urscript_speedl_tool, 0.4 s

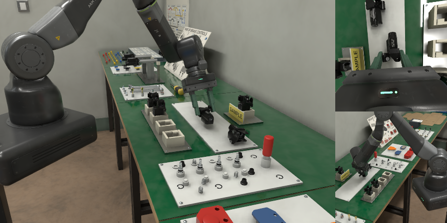R 128 349 933, 21 91 -36, -95 10 -30, 47. Base. Camera 406, 0 35 94, 100 0 0

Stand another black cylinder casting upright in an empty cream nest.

speedl(in_tool([0.019, 0.062, -0.047, -0.63, -0.35, -0.89]), a=5)
rq_move(171)
set_base([0.000, 0.000, 0.000])
